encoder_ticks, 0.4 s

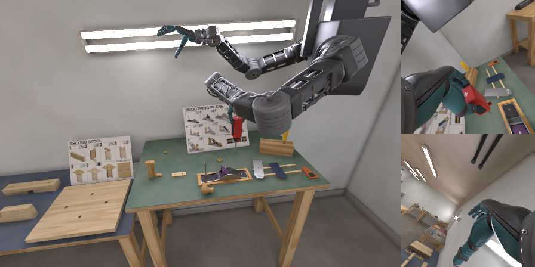R joints 67 -2 -43 78 1 -45 37, 720 127 648, 75 35 -57, 52 24 82, 96, tips 15 -12 123, 21 106 124, 4 106 125, -13 107 122. L joints 57 48 -66 108 107 -94 -86, 380 153 299, -1 0 -100, 80 60 -1, 36, tips 15 -21 124, 24 -72 125, 6 -72 125, -10 -42 56. Torso joints 598. Base. Camera 284 990 680, 29 -83 -47, -95 -30 -5
2805,2022,1558,2941,2059,1538,2473,96,15,-12,123,21,106,124,4,106,125,-13,107,122,2700,2597,1297,3274,3268,984,1069,36,15,-21,124,24,-72,125,6,-72,125,-10,-42,56,598,0,0,2048

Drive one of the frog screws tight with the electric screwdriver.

2805,2022,1558,2941,2058,1538,2473,96,15,-12,123,21,106,124,4,106,125,-13,107,122,2689,2647,1335,3134,3279,984,1007,21,19,-60,109,22,-50,119,5,-51,117,-10,-42,57,598,0,0,2048
